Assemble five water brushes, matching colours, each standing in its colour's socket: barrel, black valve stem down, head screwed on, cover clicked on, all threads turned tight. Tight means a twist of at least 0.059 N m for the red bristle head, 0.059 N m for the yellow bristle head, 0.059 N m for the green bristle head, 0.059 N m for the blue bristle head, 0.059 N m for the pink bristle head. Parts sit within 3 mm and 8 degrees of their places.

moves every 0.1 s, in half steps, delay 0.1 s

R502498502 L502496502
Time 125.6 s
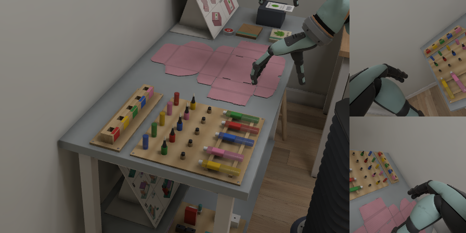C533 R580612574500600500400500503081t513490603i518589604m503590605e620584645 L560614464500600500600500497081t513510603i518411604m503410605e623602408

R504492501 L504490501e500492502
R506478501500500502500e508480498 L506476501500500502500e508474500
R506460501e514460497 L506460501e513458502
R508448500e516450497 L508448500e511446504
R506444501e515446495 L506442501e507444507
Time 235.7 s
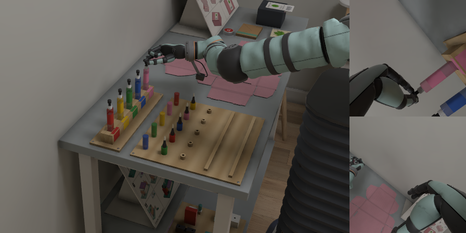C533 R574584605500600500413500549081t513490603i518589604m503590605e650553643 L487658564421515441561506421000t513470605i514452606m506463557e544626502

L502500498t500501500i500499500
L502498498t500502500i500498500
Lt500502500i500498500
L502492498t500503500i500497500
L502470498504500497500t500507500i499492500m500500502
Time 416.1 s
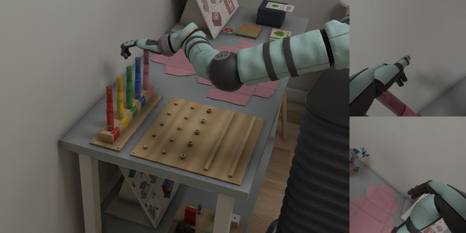C533 R574584604500600500413500549081t513490603i518589604m503590605e650553643 L476664566454588509587547483000t554420567i519432588m504429593e538624487

L502520498
L501524496
L499532496
L497532496
hold
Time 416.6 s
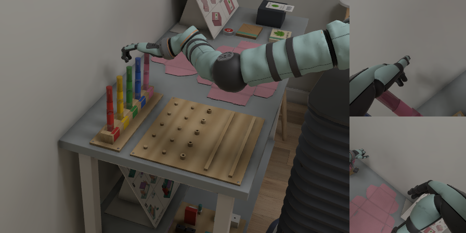C533 R575584604500600500413500549081t513490603i518589604m503590605e650553643 L477665566455589509587546482000t554420567i519432588m504429593e538624488

hold
hold
hold
L495502497
L495474495
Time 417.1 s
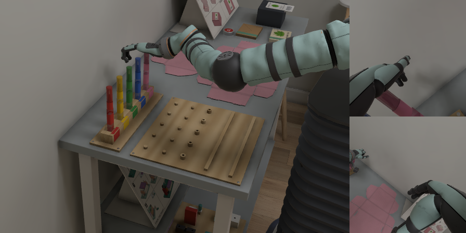C533 R575584604500600500413500549081t513490603i518589604m503590605e649553643 L477665566457590508588544482000t554420567i519432588m504429593e538624487

L491450484e487482476
L489440466e484474460
L486462442e487482447
L484492430e494492442
L486518450500500502500e501504463
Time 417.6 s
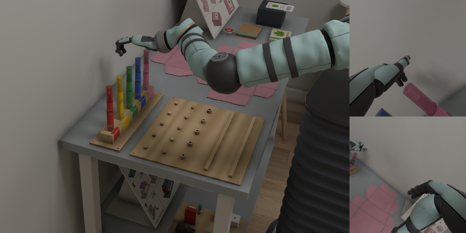C533 R575584604500600500413500549081t513490603i518589604m503590605e650553643 L473657555454588509587547483000t554420567i519432588m504429593e535620475

L491534475e504512489
L496532493
L500524498
L502520500
L504520497
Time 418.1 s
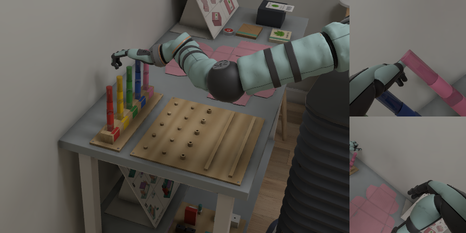C533 R574584605500600500413500549081t513490603i518589604m503590605e650553643 L471664552454588509586547483000t554420567i519432588m504429593e536623474

L503524495
L501530496
L498530498
L496530499
hold
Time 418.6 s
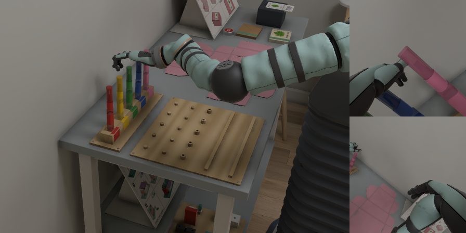C533 R575584604500600500413500549081t513490603i518589604m503590605e650553643 L472665552455589509587546482000t554420567i519432588m504429593e536623474

hold
hold
L498502498
L495474497e496490491
L489450486e492476479
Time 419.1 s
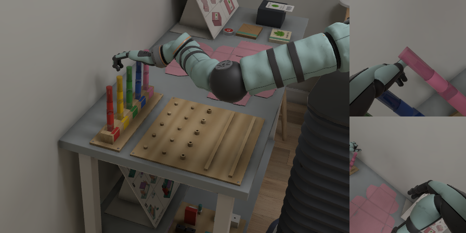C533 R575584604500600500413500549081t513490603i518589604m503590605e649553643 L472665552456589508588545482000t554420567i519432588m504429593e536623474

L489442467e491472463
L488464441e496480450
L482492430e501488447
L484518450
L491536477
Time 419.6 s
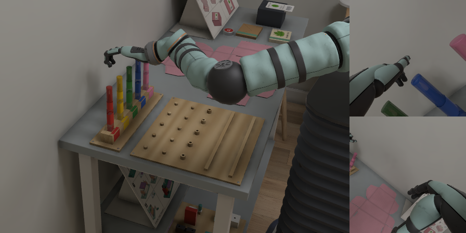C533 R575584604500600500413500549081t513490603i518589604m503590605e650553643 L467658539454588509586547482000t554420567i519432588m504429593e535618462

L496532493
L502522500
L504520499
L504520497
L501524496
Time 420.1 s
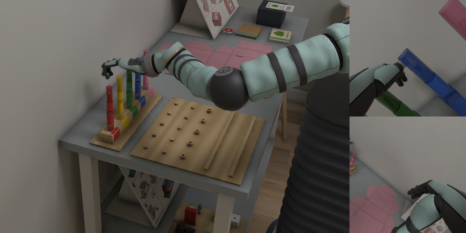C533 R574584604500600500413500549081t513490603i518589604m503590605e650553643 L466665538454588509586547483000t554420567i519432588m504429593e536621462

L499530496
L498532498
hold
L496530499
hold
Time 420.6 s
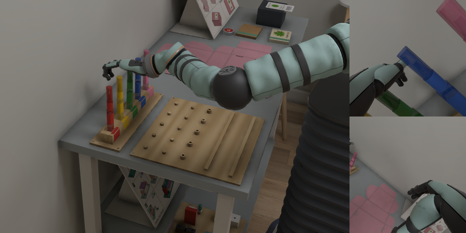C533 R575584604500600500413500549081t513490603i518589604m503590605e649553643 L467665538455589508587545482000t554420567i519432588m504429593e536621463

hold
L498502498e500500498
L497474496e496486491
L491452486
L489442467
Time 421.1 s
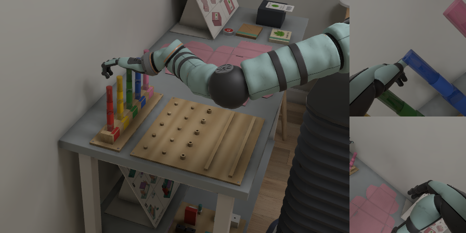C533 R573585605500600500413500549081t513490603i518589604m503590605e650553643 L465661537455589509587546482000t554420567i519432588m504429593e535618461

L487462444
L484490432
L486518450
L491534477
L496534493
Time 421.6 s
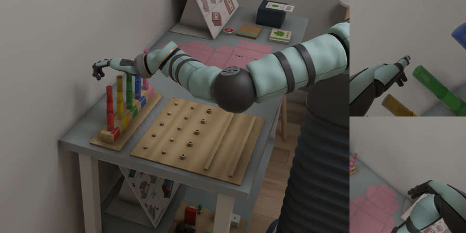C533 R575584604500600500413500549081t513490603i518589604m503590605e650553643 L462659524454588509586547483000t554420567i519432588m504429593e537615452

L500524500e500508508
L504520499
L504518497
L503526495
L501532496
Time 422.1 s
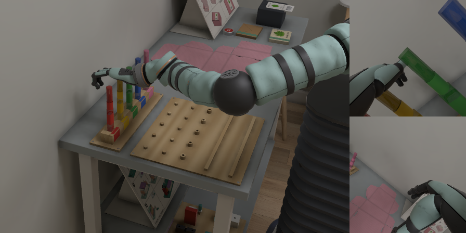C533 R575584604500600500413500549081t513490603i518589604m503590605e650553643 L462665524454588509586547482000t554420567i519432588m504429593e537617453

L497532496
hold
hold
hold
hold
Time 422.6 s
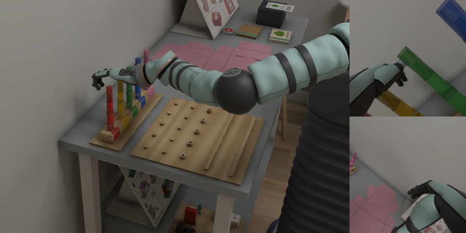C533 R575584605500600500413500549081t513490603i518589604m503590605e649553643 L462665524455589508587545482000t554420567i519432588m504429593e537617453

L498502498
L497474496
L489452484
L489442467e500464469
L489462445e505466462
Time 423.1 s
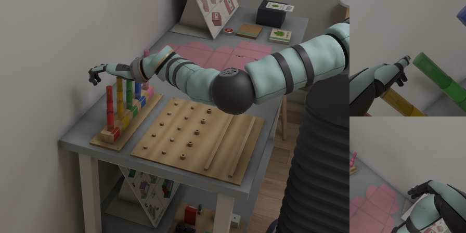C533 R573585604500600500413500549081t513490603i518589604m503590605e650553643 L459658520454589509587546482000t554420567i519432588m504429593e537612448

L483492434e509482465
L486518450
L491534475
L496532493
L500522500
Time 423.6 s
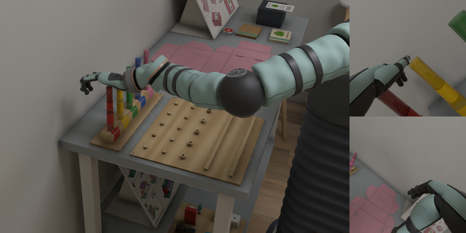C533 R574584604500600500413500549081t513490603i518589604m503590605e650553643 L456662510454588509586547483000t554420567i519432588m504429593e539612444

L504520501
L504520497
L504526497
L502532498
L498532498
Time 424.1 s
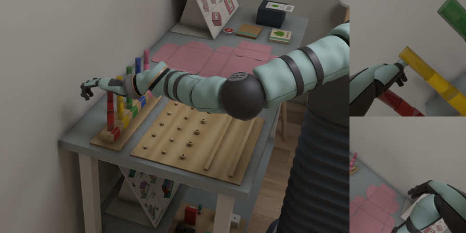C533 R575584604500600500413500549081t513490603i518589604m503590605e650553643 L457665509454588509587547482000t554420567i519432588m504429593e539614445

hold
hold
hold
hold
L498498498
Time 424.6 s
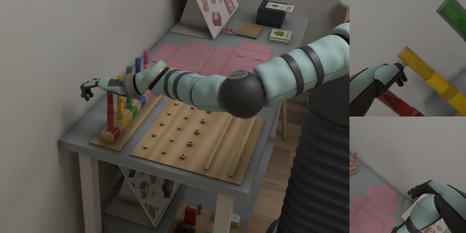C533 R575584605500600500413500549081t513490603i518589604m503590605e649553643 L457665509456589508587545482000t554420567i519432588m504429593e539614445

L498462500e498480490
L494424501
L506400499
L535402491500502500500
L562416483499502494500
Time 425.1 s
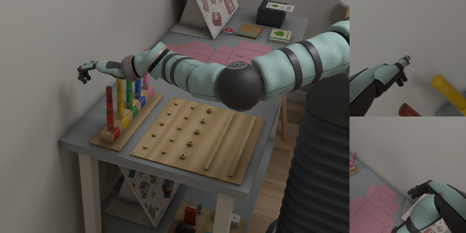C533 R573584604500600500413500549081t513490603i518589604m503590605e650553643 L457650509454589509587546482000t554420567i519432588m504429593e538606441

L585444475498502488500e523442451
L602468467495504485500e532440445
L607478462494506483500e539440443
L611480461494504483500
L613478463494504483500
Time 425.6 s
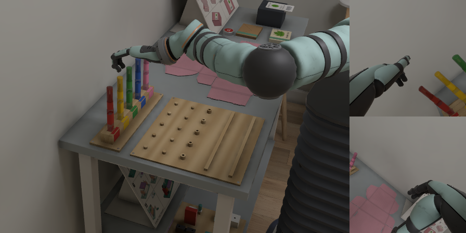C533 R574584604500600500413500549081t513490603i518589604m503590605e650553643 L485637500466594507591535478000t554420567i519432588m504429593e549587424

L609478464494504483500
L590482472495504485500
L565488479497502486500
L534494489
L512498498499500496500
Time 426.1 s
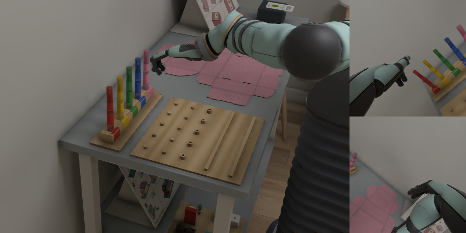C533 R574584604500600500413500549081t513490603i518589604m503590605e650553643 L506634494476597505594524474000t554420567i519432588m504429593e559575417

L502498500
hold
hold
hold
hold
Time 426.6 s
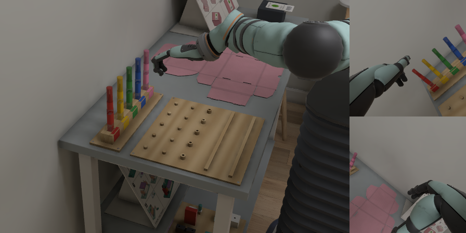C533 R574584604500600500413500549081t513490603i518589604m503590605e650553643 L506634493477597505594523474000t554420567i519432588m504429593e559575416

hold
hold
hold
hold
hold
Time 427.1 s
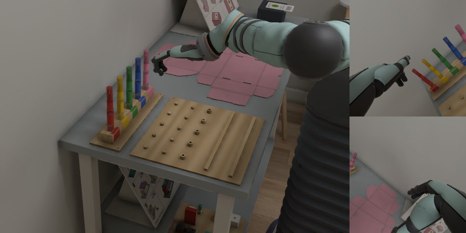C533 R574584604500600500413500549081t513490603i518589604m503590605e650553643 L506634494477597505594523474000t554420567i519432588m504429593e559575416

hold
hold
hold
hold
hold
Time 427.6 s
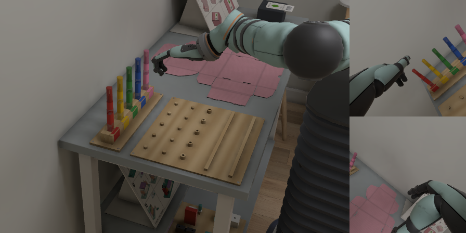C533 R574584604500600500413500549081t513490603i518589604m503590605e650553643 L506634494477597505594523474000t554420567i519432588m504429593e559575416

hold
hold
hold
hold
hold
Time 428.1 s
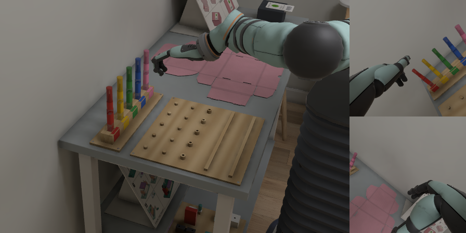C533 R574584604500600500413500549081t513490603i518589604m503590605e650553643 L506634494477597505594523474000t554420567i519432588m504429593e559575416

done
